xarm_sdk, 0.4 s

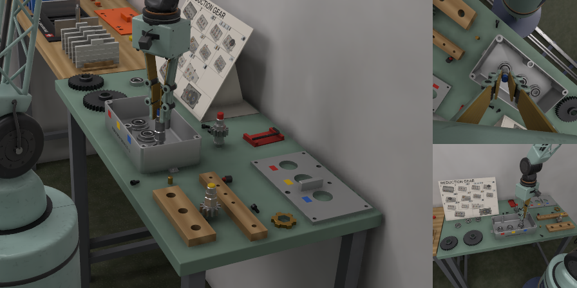R 183 -412 125, 0 0 -100, 86 52 0, 19. Base. Camera -1310 152 869, 80 -39 -46, -41 -91 5
arm.set_servo_cartesian([183.4, -411.6, 125.3, -180.0, 0.1, 121.1])
arm.set_gripper_position(91)
base.move(0.0, 0.0, 0.0)

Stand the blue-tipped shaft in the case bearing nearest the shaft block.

arm.set_servo_cartesian([183.2, -411.0, 118.7, -180.0, -0.4, 121.1])
arm.set_gripper_position(0)
base.move(0.1, 0.0, 0.0)
